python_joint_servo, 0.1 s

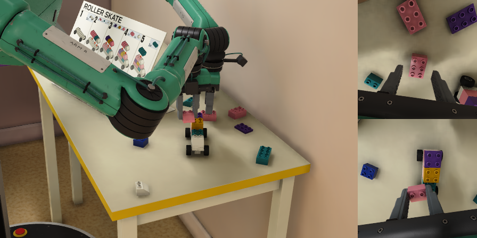R joints 61 11 -82 96 61 -93 -27, 497 56 105, 1 1 -100, 95 31 1, 30. L joints 69 45 -96 99 -109 73 62, 549 236 47, -1 0 -100, 8 -100 0, 54. Torso joints 687. Base. Camera 585 -1294 799, -7 88 -47, 100 10 3
right.servo_j([1.070, 0.198, -1.438, 1.672, 1.069, -1.631, -0.466])
right.gripper.move(0.030)
left.servo_j([1.197, 0.790, -1.672, 1.731, -1.895, 1.267, 1.085])
left.gripper.move(0.054)
torso.move(0.687)
base.move(0.000, 0.000, 0.000)

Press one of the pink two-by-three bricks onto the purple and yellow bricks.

right.servo_j([1.072, 0.184, -1.418, 1.596, 1.067, -1.622, -0.366])
right.gripper.move(0.000)
left.servo_j([1.198, 0.791, -1.672, 1.733, -1.895, 1.268, 1.086])
